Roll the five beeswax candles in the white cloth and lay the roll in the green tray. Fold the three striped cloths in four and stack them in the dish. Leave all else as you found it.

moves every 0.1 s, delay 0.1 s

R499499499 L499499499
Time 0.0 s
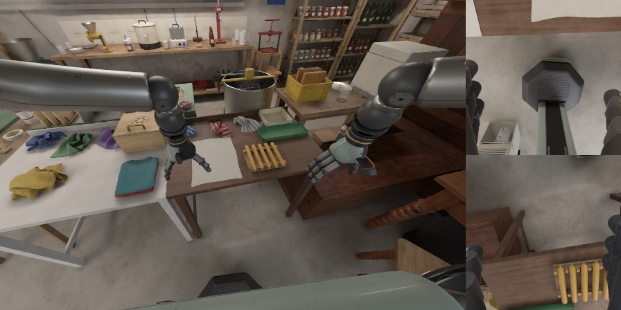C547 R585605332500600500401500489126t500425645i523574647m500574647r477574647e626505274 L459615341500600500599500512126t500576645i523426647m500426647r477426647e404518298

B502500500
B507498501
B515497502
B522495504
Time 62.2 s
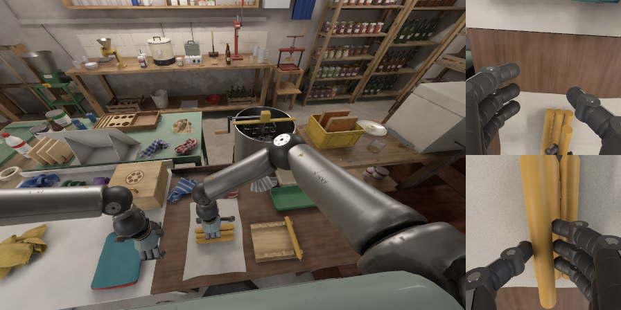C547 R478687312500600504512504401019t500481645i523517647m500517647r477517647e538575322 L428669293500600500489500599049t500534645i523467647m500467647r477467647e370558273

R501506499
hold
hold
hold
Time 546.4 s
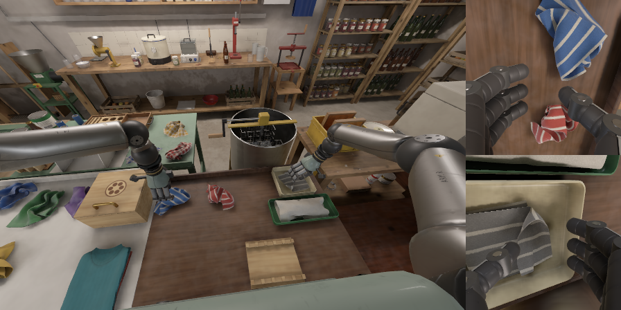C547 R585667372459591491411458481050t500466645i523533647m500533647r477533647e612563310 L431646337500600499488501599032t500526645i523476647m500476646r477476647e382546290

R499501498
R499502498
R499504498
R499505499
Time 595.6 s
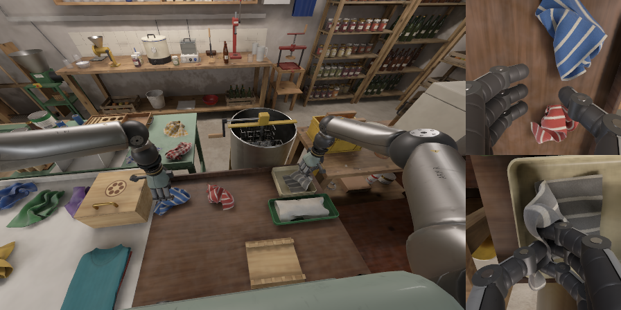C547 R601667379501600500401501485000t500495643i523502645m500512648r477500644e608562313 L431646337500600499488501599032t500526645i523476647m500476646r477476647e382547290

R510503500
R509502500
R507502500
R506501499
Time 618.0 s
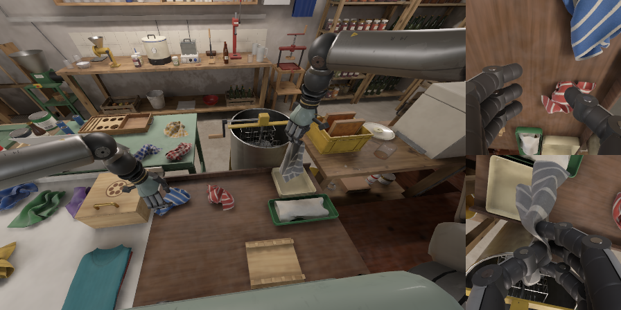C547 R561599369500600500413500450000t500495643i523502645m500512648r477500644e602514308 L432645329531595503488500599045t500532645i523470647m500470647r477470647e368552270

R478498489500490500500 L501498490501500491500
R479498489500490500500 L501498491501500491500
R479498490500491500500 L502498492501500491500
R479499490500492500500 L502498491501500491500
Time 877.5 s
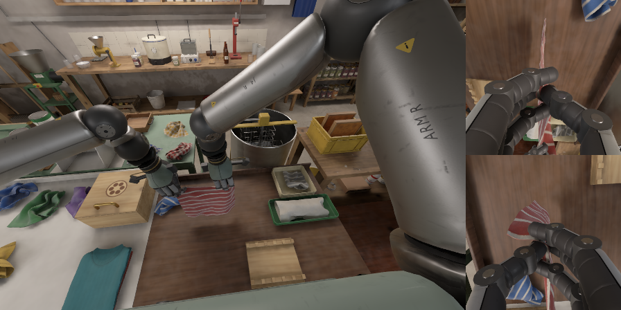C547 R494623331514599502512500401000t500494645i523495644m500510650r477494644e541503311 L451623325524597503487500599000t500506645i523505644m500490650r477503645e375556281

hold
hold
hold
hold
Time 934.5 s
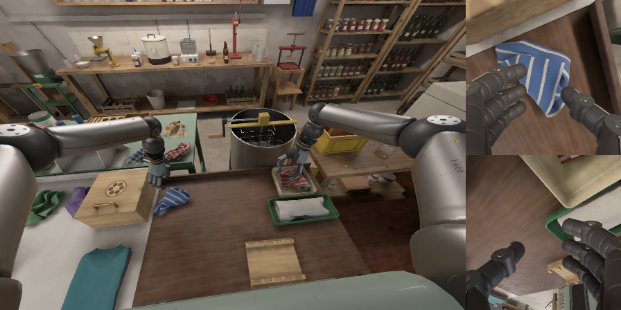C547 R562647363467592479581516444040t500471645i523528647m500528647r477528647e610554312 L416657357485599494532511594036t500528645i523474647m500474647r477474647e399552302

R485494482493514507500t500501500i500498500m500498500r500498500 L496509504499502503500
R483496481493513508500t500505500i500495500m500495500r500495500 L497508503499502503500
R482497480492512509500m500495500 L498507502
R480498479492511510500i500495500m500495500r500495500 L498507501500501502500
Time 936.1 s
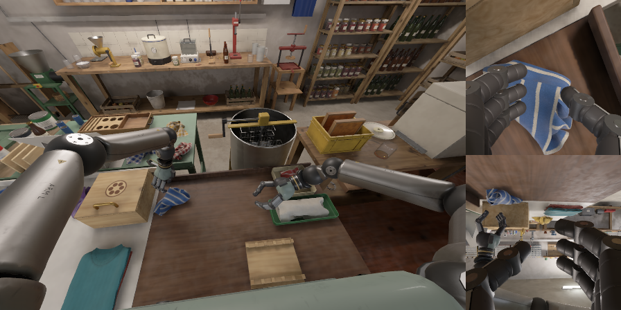C547 R525646327410540483522506403027t500477645i523521646m500522647r477521647e631577284 L413671362472595490536520591036t500528645i523474647m500474647r477474647e415563309

R483501482494508509500 L499506499500501501500
R487501486495506507500 L499505499500501501500
R491499490497504505500 L498502499
R495499495 L499500499500500501500
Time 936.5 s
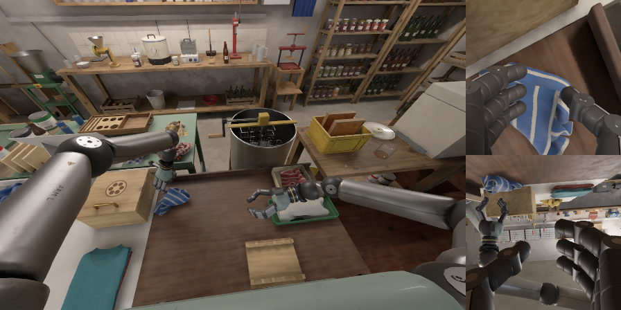C547 R519646321405529488512500401027t500477645i523521646m500522647r477521647e633581279 L413673362471595490537521590036t500528645i523474647m500474647r477474647e417565310

R498499498
R499500499500500500500
hold
hold
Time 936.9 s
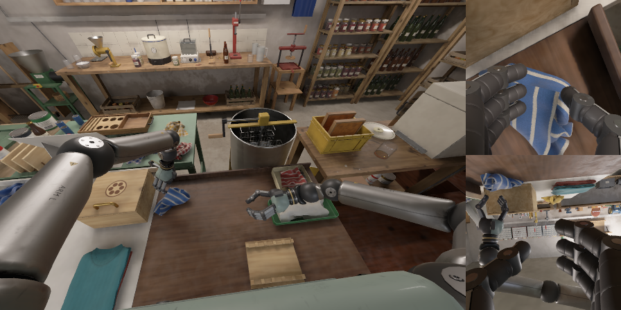C547 R519646321405529489512500401027t500477645i523521646m500522647r477521647e633581279 L413673362470595490537522590036t500528645i523474647m500474647r477474647e417565310

hold
hold
hold
R499500499 L498499498
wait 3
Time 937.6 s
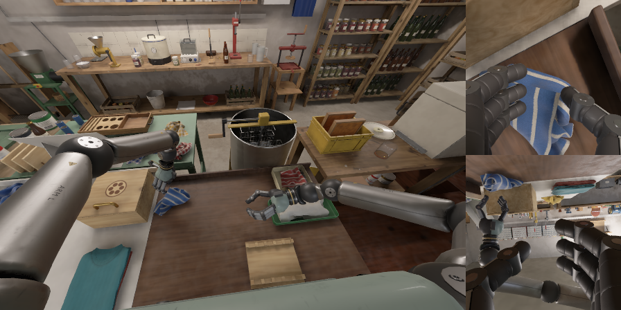C547 R519646321405529489512500401027t500477645i523521646m500522647r477521647e633581279 L412673362470595490537522590036t500528645i523474647m500474647r477474647e417565310

L499500499
L499501499
L500503498
L500503498500500499500
L499503498
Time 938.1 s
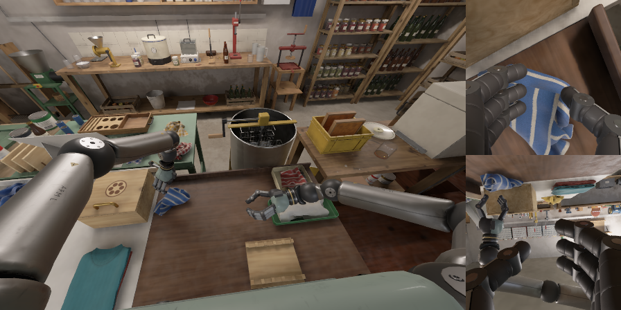C547 R519646321405529489512500401027t500477645i523521646m500522647r477521647e632581279 L412674362471595489537521590036t500528645i523474647m500474647r477474647e417566310

L499504498
L500505498499500500500
L500505499
L500504499
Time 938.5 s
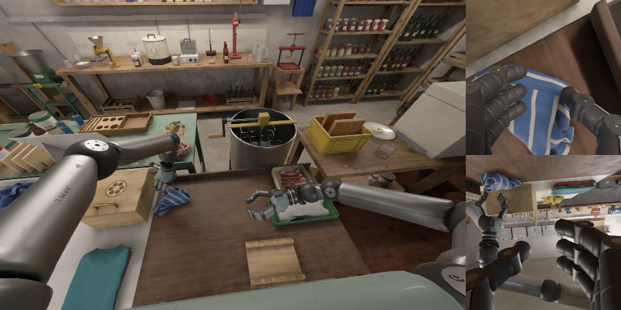C547 R519646321405529489512500401027t500477645i523521646m500522647r477521647e633581279 L412677362471595489537522590036t500528645i523474647m500474647r477474647e419568310

L499504498
L499504498
L499504498
L500505498
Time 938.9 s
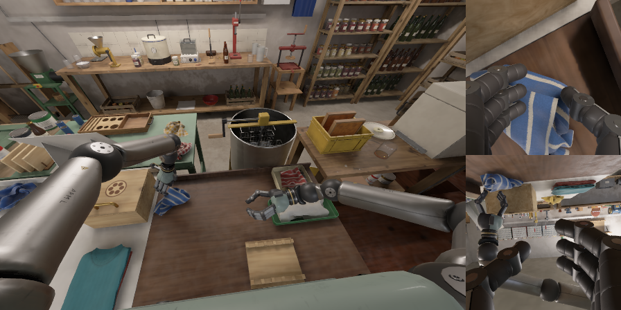C547 R519646321405529489512500401027t500477645i523521646m500522647r477521647e633581279 L412679362471595489537522590036t500528645i523474647m500474647r477474647e420570310

L500504498
L500502496
L500501495
L500500494
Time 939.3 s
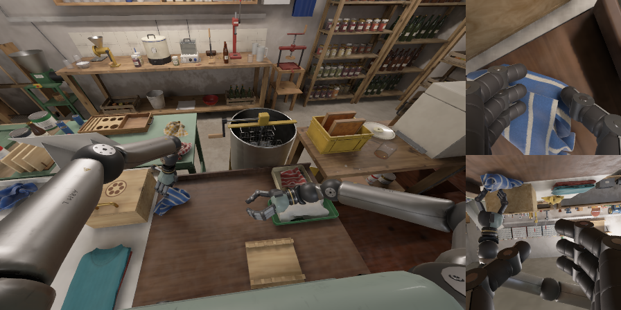C547 R519646321405529489512500401027t500477645i523521646m500522647r477521647e632581279 L413680361471595489537522590036t500528645i523474647m500474647r477474647e420571309

L501499493
L501499493
L501499494
L501499494
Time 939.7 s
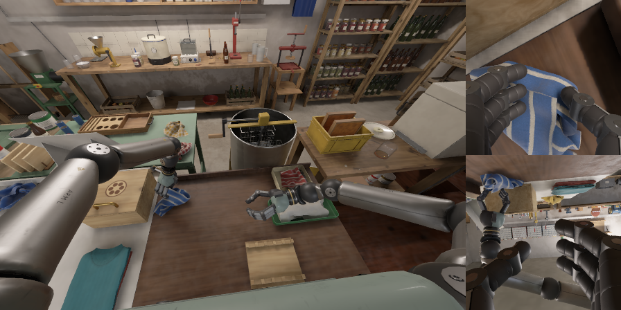C547 R519646321405529489512500401027t500477645i523521646m500522647r477521647e633581279 L413680359471595489537522590036t500528645i523474647m500474647r477474647e418570309

L502499494
L502499494
L501499494
L501499494
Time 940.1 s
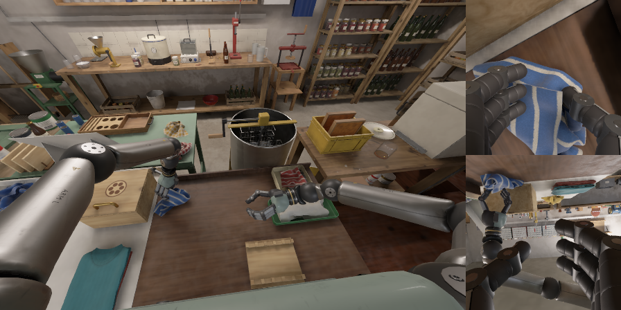C547 R519646321405529489512500401027t500477645i523521646m500522647r477521647e632581279 L414680357471595489537522590036t500528645i523474647m500474647r477474647e416569309

L501500494
L500500495
L500499496
L500499498
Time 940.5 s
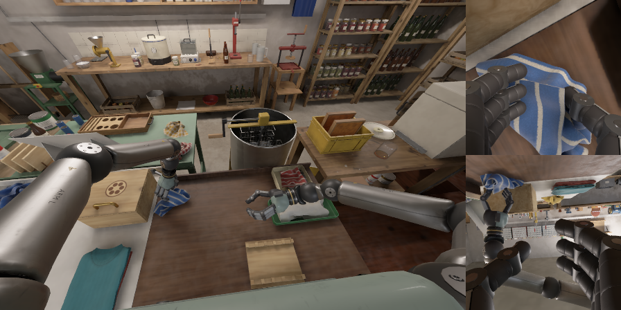C547 R519646321405529489512500401027t500477645i523521646m500522647r477521647e633581279 L415680355471595489537522590036t500528645i523474647m500474647r477474647e415569308

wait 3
L500500498t500499500i500501500
L501500498t500496499i500502499m500502499r500502499
L501501499t500498500i500502500m500501500r500501500
L501501499t500495500i500505500m500505500r500505500
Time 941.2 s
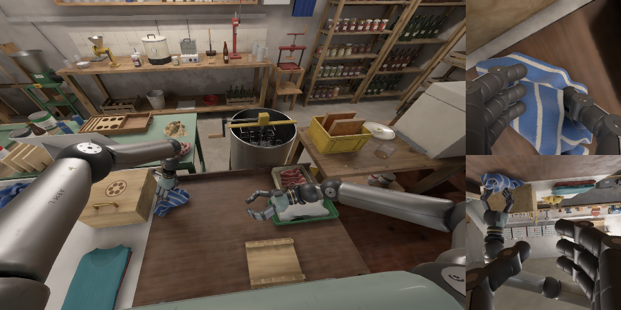C547 R519646321405529489512500401027t500477645i523521646m500522647r477521647e633581279 L415681355471595489537522590034t500527645i523475646m500475646r477475646e415569308

L501501500t500496500
L502500501t500495500i500505500m500505500r500505500
L501500501t500495500i500505500m500505500r500505500
L500500501t500495500i500505500m500505500r500505500
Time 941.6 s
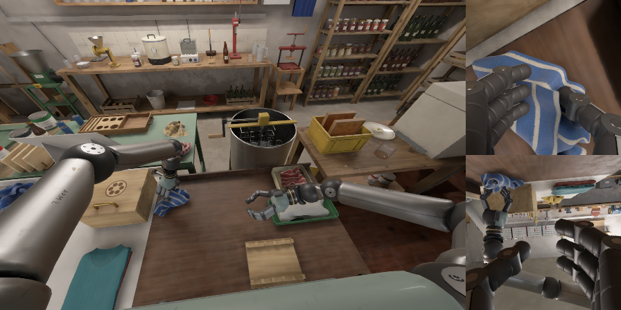C547 R519646321405529489512500401027t500477645i523521646m500522647r477521647e633581279 L416681356471595489537522590025t500522645i523480647m500480646r477480646e417570309

Lt500495500i500505500m500505500r500505500
Lt500499500i500501500m500501500r500501500
Lt500495498i500503499m500502499r500502499
Lt500491497i500505499m500505499r500504499
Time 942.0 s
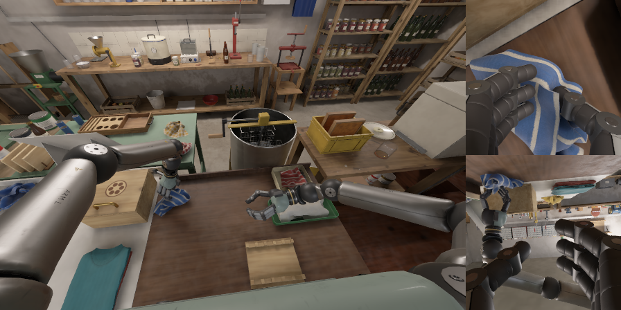C547 R519646321405529489512500401027t500477645i523521646m500522647r477521647e632581279 L416682356471595488537522590017t500518645i523484647m500484646r477484646e417570309

Lt500489496i500506498m500505498r500505498
Lt500492497
Li500503499m500503499r500504499
Lt500499500r500502500
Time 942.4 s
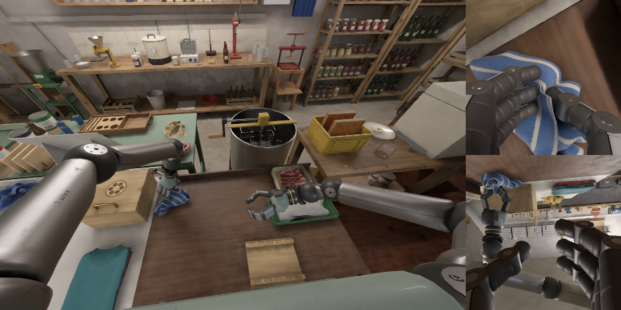C547 R519646321405529489512500401027t500477645i523521646m500522647r477521647e632581279 L416682357471595489537522590003t500509641i523490645m500488645r477488645e417570309

Lt500501502i500500501m500500501r500500501
Lt500502502i500499501
Lt500503502
hold
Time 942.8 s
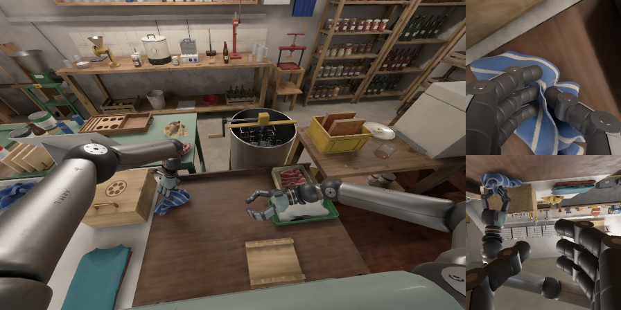C547 R519646321405529489512500401027t500477645i523521646m500522647r477521647e632581279 L416682357471595489537522590004t500510643i523490646m500488646r477489645e417570309

Lt500502501
Lt500502501r500499501
Lt500502501i500499501m500499501
L500498498t500502501
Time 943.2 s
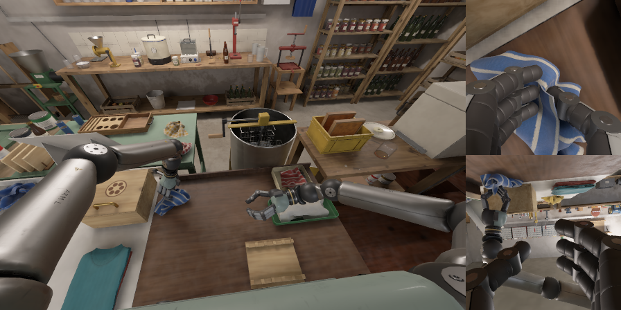C547 R519646321405529489512500401027t500477645i523521646m500522647r477521647e632581279 L416682357471595489537522590007t500512644i523489646m500488646r477488646e417570309

L500496499
L500496499t500499500i500501500m500502500r500502500
L500497499t500495498i500504499m500504499r500504499
Lt500491496i500506498m500506498r500505498
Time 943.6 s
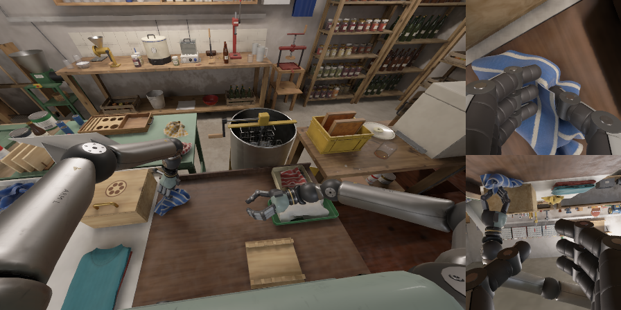C547 R519646321405529489512500401027t500477645i523521646m500522647r477521647e632581279 L417680357471595489537522590006t500512644i523489646m500488646r477489646e417569309

Lt500491496m500505498r500505498
hold
hold
Lm500504499
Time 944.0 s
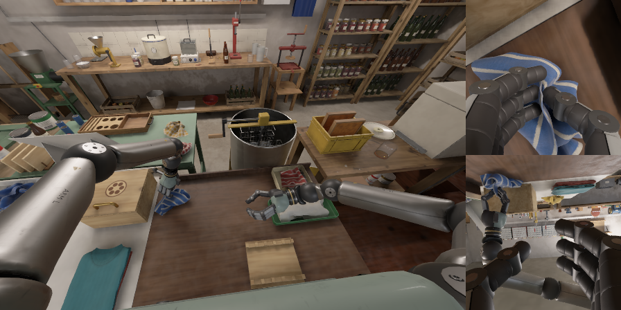C547 R519646321405529489512500401027t500477645i523521646m500522647r477521647e632581279 L417680357471595489537522590000t500507642i523495645m500489646r477493645e417569309

Li500501500
hold
Lr500501500
Lt500495498m500505498
hold
Lr500501500
L500498498i500501500
L500496498
L500494498
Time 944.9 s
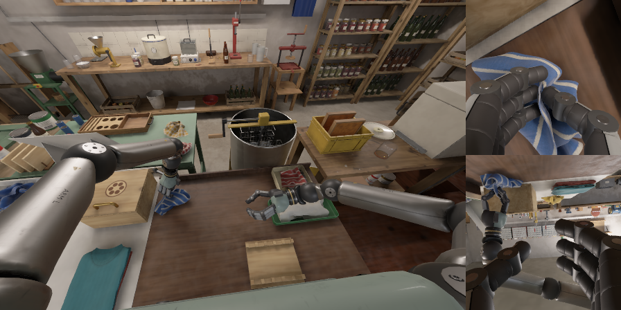C547 R519646321405529489512500401027t500477645i523521646m500522647r477521647e632581279 L417680357471595489537522590000t500507642i523495645m500489646r477494645e417569309

L500492498r500501500
L501489498
L501487498t500495498m500506498
L501487498
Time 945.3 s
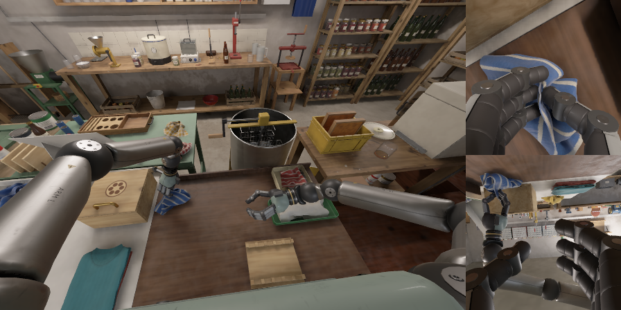C547 R519646321405529489512500401027t500477645i523521646m500522647r477521647e633581279 L417676356471595489537522590000t500507642i523496645m500489646r477494645e415566309

L501487498
L501486498
L501486498
L501487497r500501500
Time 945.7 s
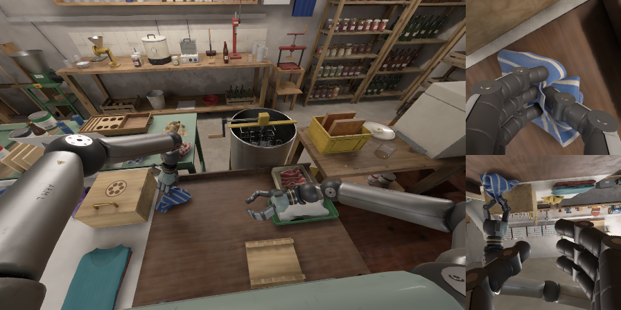C547 R519646321405529489512500401027t500477645i523521646m500522647r477521647e632581279 L418671356471595489537522590000t500507642i523496645m500489646r477494645e413562309

L501487498
L502487498
L501488498
L500490498i500501500e501492500
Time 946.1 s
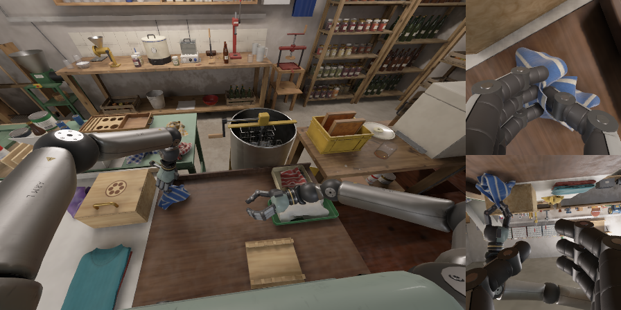C547 R519646321405529489512500401027t500477645i523521646m500522647r477521647e633581279 L419665355471595489537522590000t500507642i523496645m500489646r477495645e411558308

L500493498e503493501
L501496498t500494498e504494500
hold
L499499499m500507498
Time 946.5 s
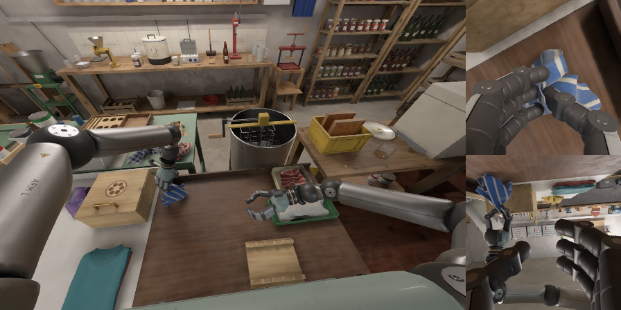C547 R519646321405529489512500401027t500477645i523521646m500522647r477521647e633581279 L419663355471595489537522590000t500507643i523497645m500489646r477495645e411555309

Lr500501500
hold
Li500501500
L500499498501500500500m500508498
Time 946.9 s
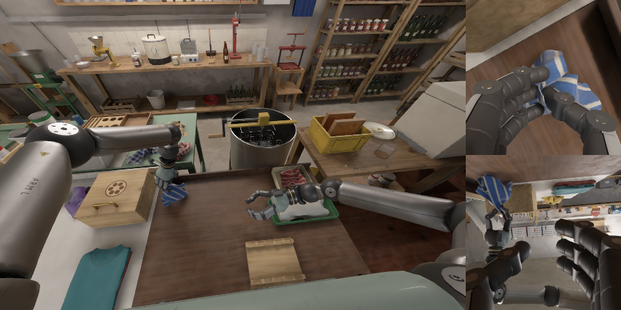C547 R519646321405529489512500401027t500477645i523521646m500522647r477521647e633581279 L419663355471595488537522590000t500506643i523497645m500489647r477495645e412555309

hold
L499499499t500494497r500501499
Lt500493497
hold
L499500499r500501500
